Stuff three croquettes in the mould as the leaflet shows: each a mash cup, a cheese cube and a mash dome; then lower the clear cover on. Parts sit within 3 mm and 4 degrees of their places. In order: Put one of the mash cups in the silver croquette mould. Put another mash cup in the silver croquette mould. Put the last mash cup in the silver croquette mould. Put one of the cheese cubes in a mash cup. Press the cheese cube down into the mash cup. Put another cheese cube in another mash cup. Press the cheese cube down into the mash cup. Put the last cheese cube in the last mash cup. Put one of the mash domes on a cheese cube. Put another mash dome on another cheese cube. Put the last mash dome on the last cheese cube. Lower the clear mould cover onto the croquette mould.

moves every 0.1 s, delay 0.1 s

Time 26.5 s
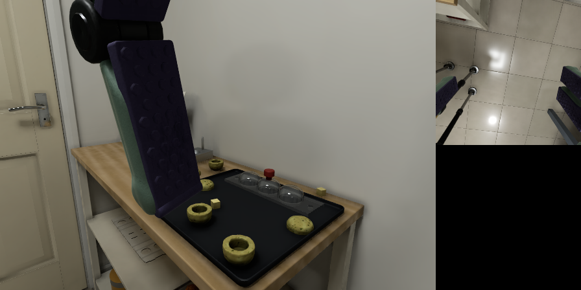C513 R508507257514599509577495436120e435498215

hold
B502503500
B506509500
B511519500
B517527500
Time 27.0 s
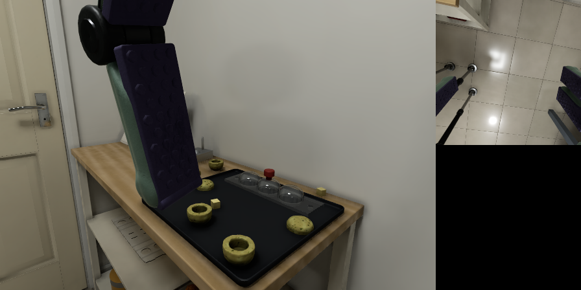C513 R508507259514599509577495436120e435498216

B521534500
B523537500
B523538500
B521535500
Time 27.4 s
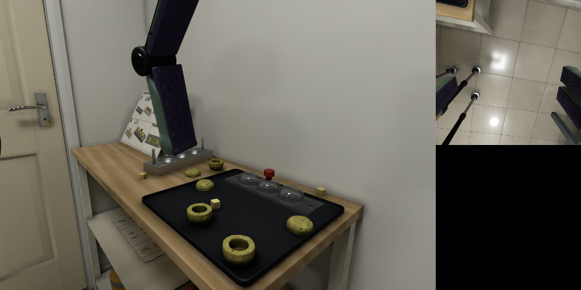C513 R506507275514599509577495436120e433498231

B519530500
B514522500
B508513500
hold
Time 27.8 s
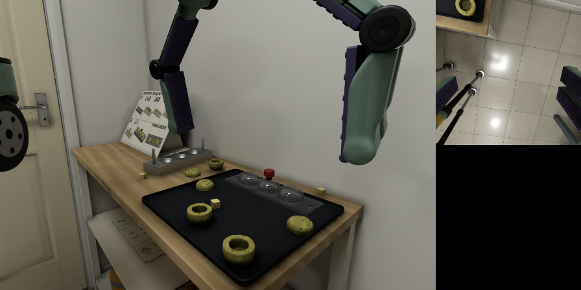C513 R504507289514599508577495436120e431498246

hold
hold
hold
hold
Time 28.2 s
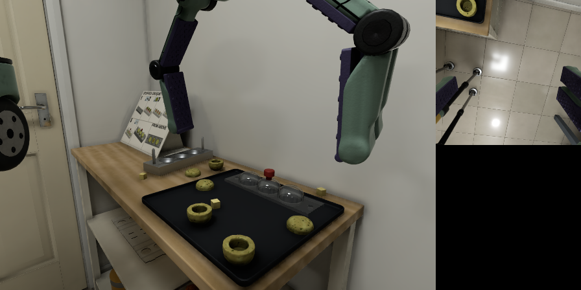C513 R504507289514599509577495436120e431498247

hold
hold
R500503505500500500460
R500507511500500500460
R501513522499499501460e500490502
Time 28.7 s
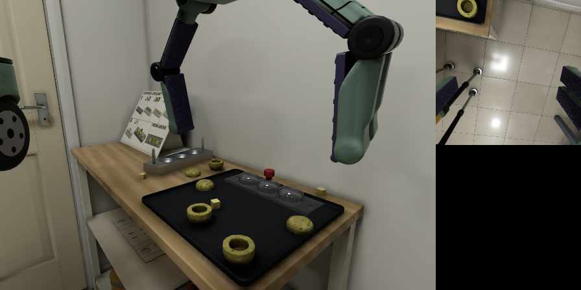C513 R504508290514599509577495436118e431498247

R501518531498499502460e496477504
R500522539498498503460e496463509
R500526544498498503461e503465512
R500528546498497503500e516478513
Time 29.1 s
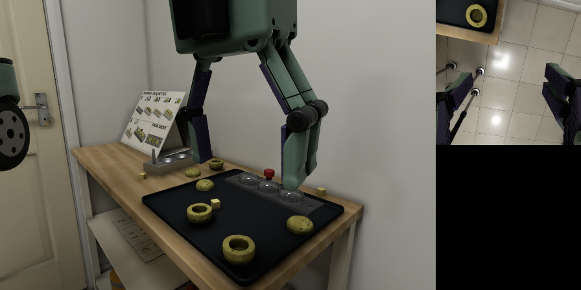C513 R505516304510599506578496438085e431490249

R501529545498497503500
R501530544498497504500
R500533542498498504500e537508514
R500536537498498503500e536513514
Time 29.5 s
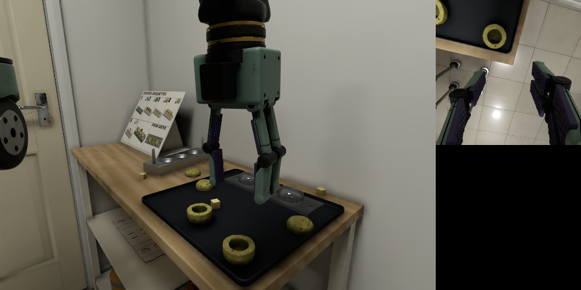C513 R506528322504600503581498441060e441484255

R500539532498497503500
R500536522
R500532514499499501500
R500522507
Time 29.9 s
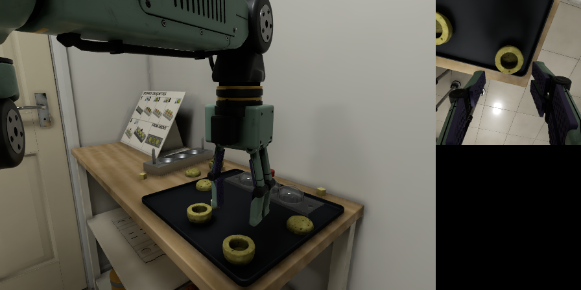C513 R506543333500600500582500443060e454488259

R500514503
R500506500
hold
R500500500
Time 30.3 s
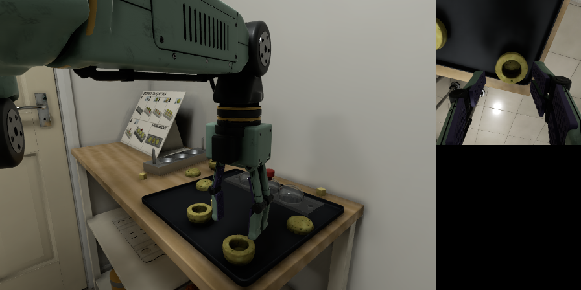C513 R507548334500600500582500443060e456491260

hold
R500501500
R500504499
R501508498
R502513496
R502517495
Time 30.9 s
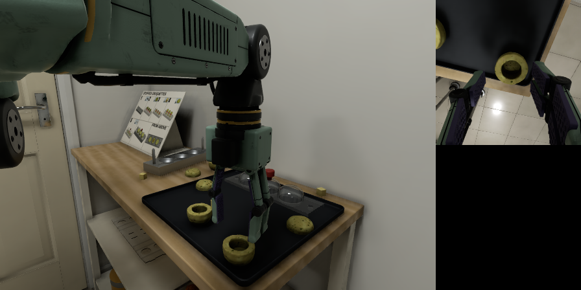C513 R507550334500600500583500443060e456492260

R501517497
R500515499
R500511500
R500507500
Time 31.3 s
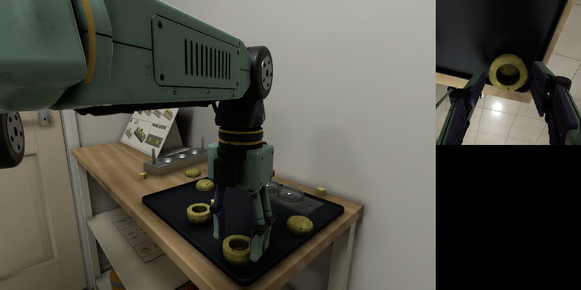C513 R507557333500600500582500443060e456495259

hold
hold
R500500500500500500491
hold
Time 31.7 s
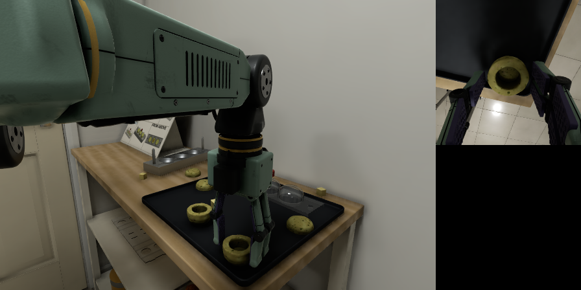C513 R507558333500600500582500443060e456496258

hold
hold
hold
hold
R500500500500500500506
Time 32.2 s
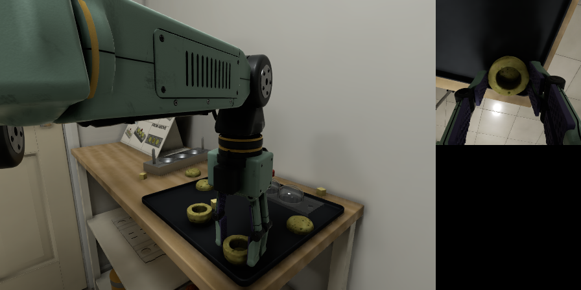C513 R507558333500600500582500443051e456496258

hold
hold
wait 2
R501500501
hold
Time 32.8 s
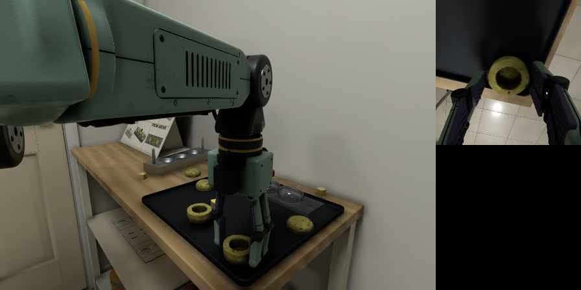C513 R507558333500600500582500443057e456496258

R501500501
hold
R500500500500500500493
hold
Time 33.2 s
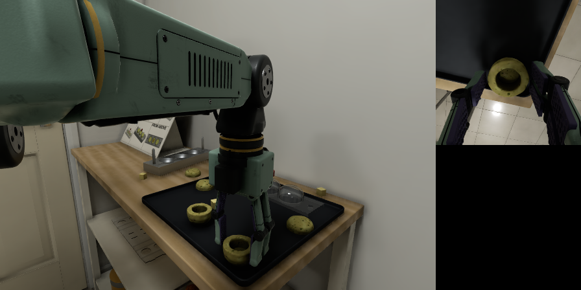C513 R508558333500600500582500443057e457496259

hold
hold
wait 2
R500494500
R500486501
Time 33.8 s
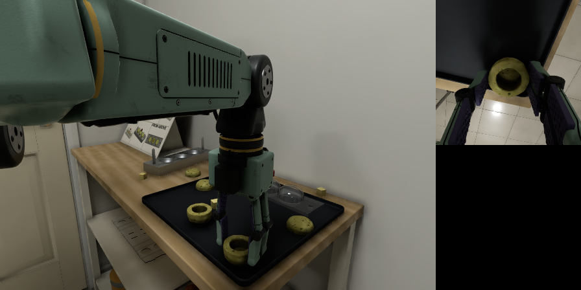C513 R507558333500600500582500443051e456496259

R500474504
R498468509
R494467523
R490472537
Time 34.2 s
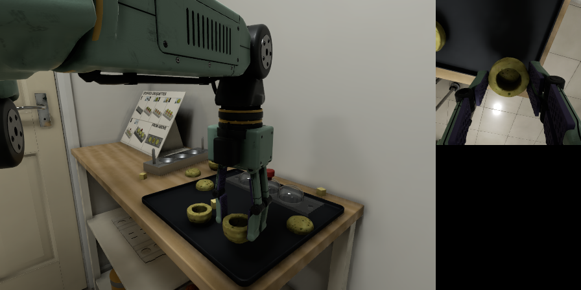C513 R507548336500600500582500443051e457491260

R487478548
R487486551500499500500
R486491553
R486493554e534502538
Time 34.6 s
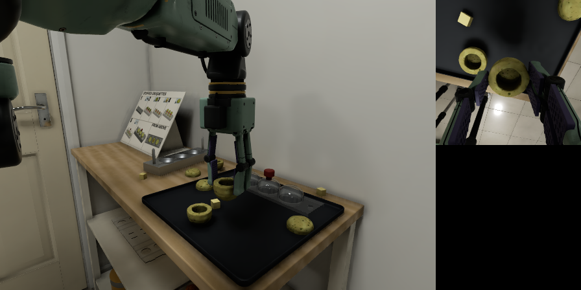C513 R503539355500600499583499444051e466484271

R485495556501499500500e535507542
R486498555e530501544
R485498555
R485498554e524501549
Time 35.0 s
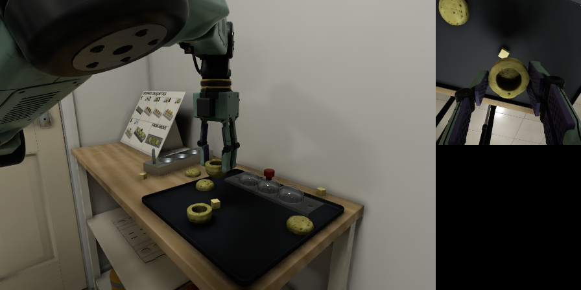C513 R498538378500600500583500445051e480483287

R485498554501499500500e524510551
R486498555e520507553
R486498554
R485498554500499500500
